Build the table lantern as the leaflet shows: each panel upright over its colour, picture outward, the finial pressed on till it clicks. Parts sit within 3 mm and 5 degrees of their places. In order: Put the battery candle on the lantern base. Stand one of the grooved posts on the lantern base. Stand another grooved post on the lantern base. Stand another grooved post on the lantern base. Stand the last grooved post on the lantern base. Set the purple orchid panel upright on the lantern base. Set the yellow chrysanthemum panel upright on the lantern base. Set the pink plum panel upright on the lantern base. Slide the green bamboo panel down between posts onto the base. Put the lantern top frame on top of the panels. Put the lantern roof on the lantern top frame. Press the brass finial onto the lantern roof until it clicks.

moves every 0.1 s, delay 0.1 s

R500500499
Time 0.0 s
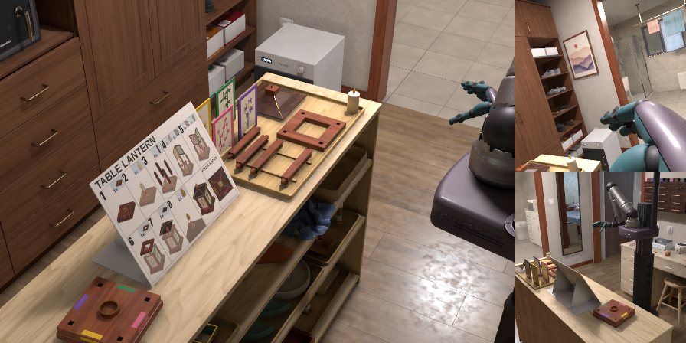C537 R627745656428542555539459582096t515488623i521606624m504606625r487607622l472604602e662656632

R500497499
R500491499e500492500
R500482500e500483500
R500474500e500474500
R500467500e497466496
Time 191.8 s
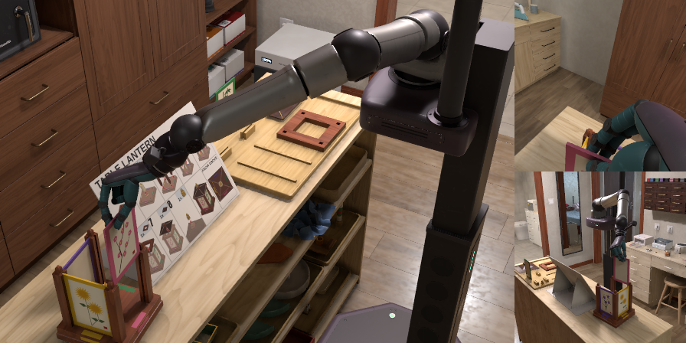C537 R426737529479588458405493532000t515540625i524555625m507554625r490543556l478541551e544664567

hold
R501508501
R501518501m499492496
R501530501
R502537500
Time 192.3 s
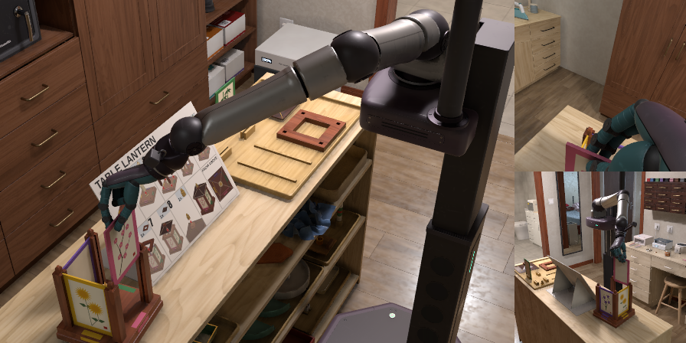C537 R426741529479588458405493532000t515540625i524555625m507554625r490543556l478541551e543667567

R502542500
R502544500
R502546501
R502546501
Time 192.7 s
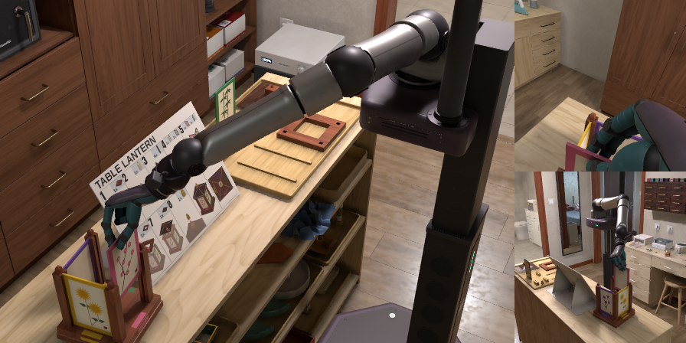C537 R426755529479588458405493532000t515540625i524555625m507554625r490543556l478541551e541676566

R502545501
R501542501
R501535501
R502527501
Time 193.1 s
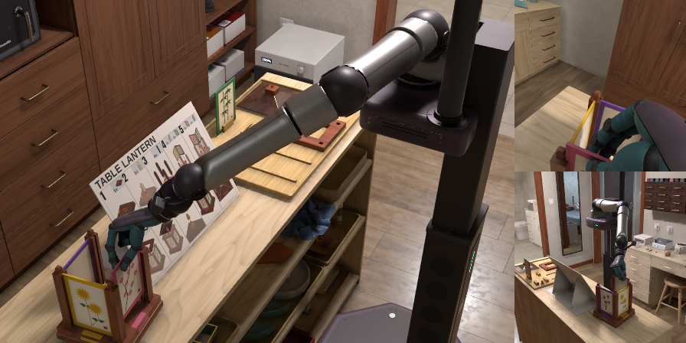C537 R426770529479588458406493532000t515540625i524555625m507553625r490543556l478541551e539688567

R502516501
R502508501
hold
R502500501i499495499
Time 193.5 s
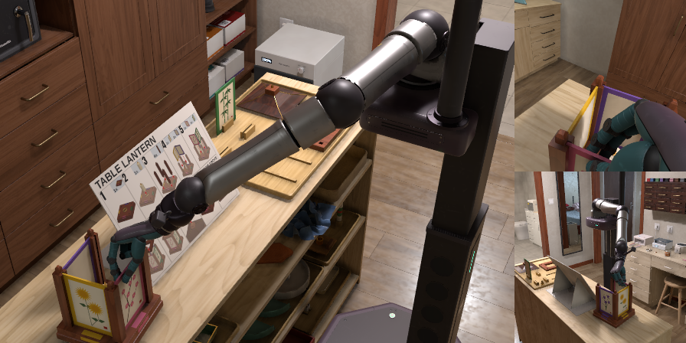C537 R426775529479588458405493532000t515540625i524555625m507553625r490543556l478541551e538691567

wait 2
Rt500506498i500498499m499496498
Rt500501500i500500499m500499500
Rt500498500i500502500m500502500
Rt500496500i500504500m500504500
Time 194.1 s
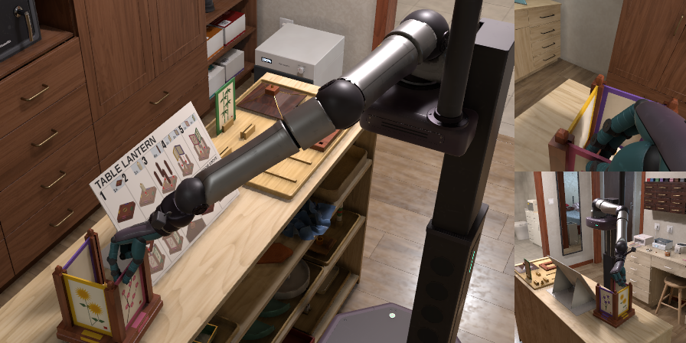C537 R426776529479588458406493532001t515539625i524556625m507554626r490543556l478541551e538691567

Rt500490499i501510500m500511499r500499502l500499501
R501498501i500508500r500496504l501497503
Ri499505500m500506500r500499505l501498505
Rt500498500r500499503
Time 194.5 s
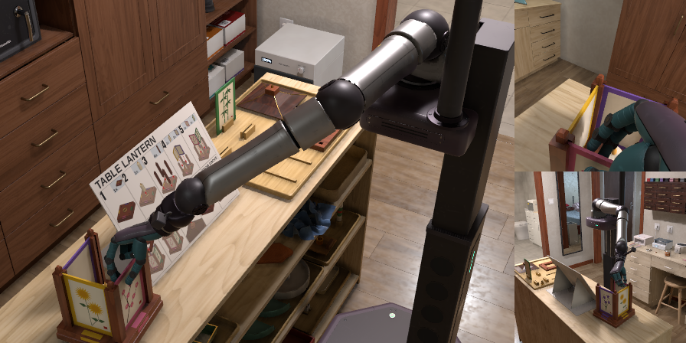C537 R426776529479588458406493532020t515530624i524564626m507564625r490541559l478539553e538691567

Rr500501504l500500502
Rl500500502
Rr500501503
Rr500500502l501500502
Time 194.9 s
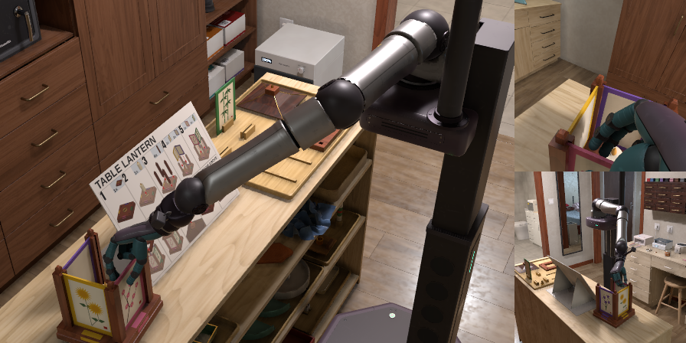C537 R426775529479588458406493532021t515529624i523565626m507565625r490541563l478539557e538691567

R503492503t500497500i500504500m500504500e504498497
R504481506r500499501l500500502e503483496
R506467513r500499501e505464497
R509456522e502444502
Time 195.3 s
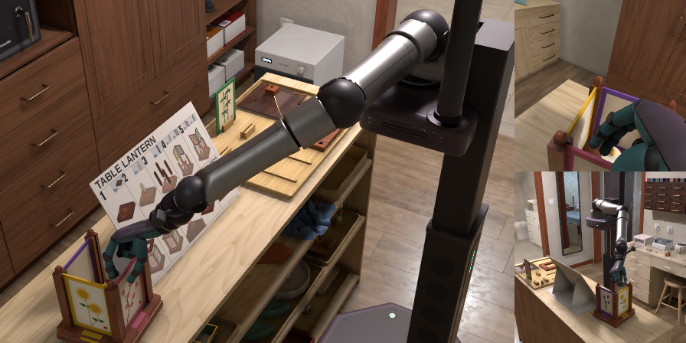C537 R426773530479588458406493532027t515526624i523568626m507568625r490541565l479539559e539686567

R512454535t500499500r500499501
R514457547501500499500
R516463556503500498500
R516468561505501497500
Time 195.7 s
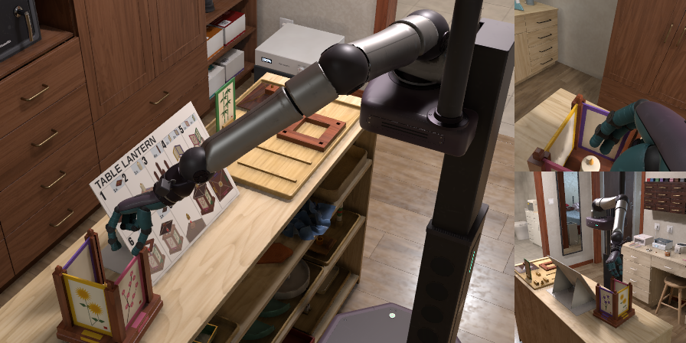C537 R428760539479588458406493533028t515526624i523569626m507569625r490540566l478539559e539669570

R517472564507501497500
R516475565509502496500
R516477566511502496500
R516479567511502495500
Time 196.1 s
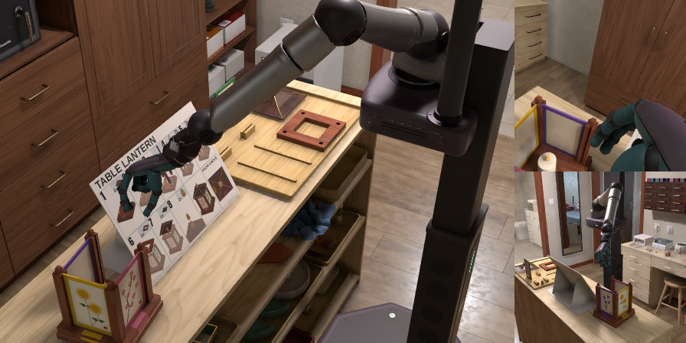C537 R433750562481592466406493533028t515525624i523569626m507569625r490540566l478539559e538646581

R516480568512502495500
R515481569511503495500
R515482569512503495500
R515484568511503494500
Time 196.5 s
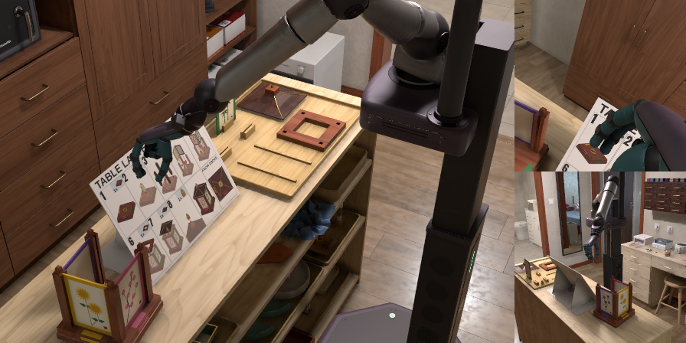C537 R438744584485596478407494535028t515525624i523569626m507569625r490540566l478539559e540637587

R515486569512503494500
R515488569511503494500
R515489570511503495500
R515491569511502495500
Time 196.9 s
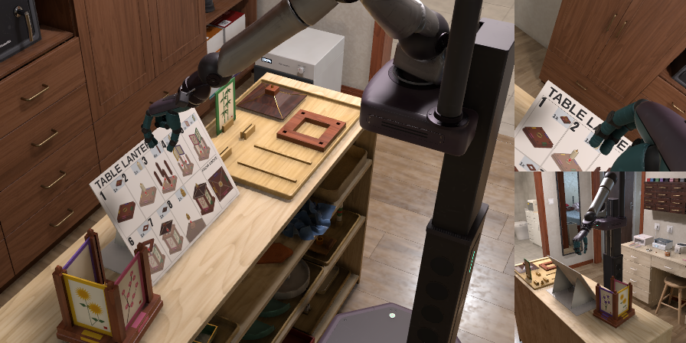C537 R442740604490599490407495537028t515525624i523569626m507569625r490540566l478539559e540633591

R516494570512502494500
R515496569511503494500
R516498570511503494500
R516500570511503494500
